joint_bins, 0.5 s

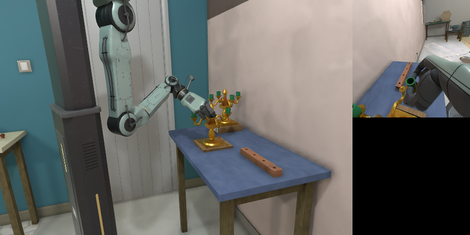R joints -13 -9 127 -53 -100 122, 484 -103 199, 66 -22 -72, -36 -93 -4, 12, tips 22 34 129, 23 76 131, 8 54 76, -13 52 68. Torso joints 724. Base. Camera -294 -857 470, 58 78 -25, 80 -60 -5

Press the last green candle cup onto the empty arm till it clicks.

129 129 127 128 128 128 0 127 118 133 126 136 133 128 128 127 127 129 127 128 128 128 128
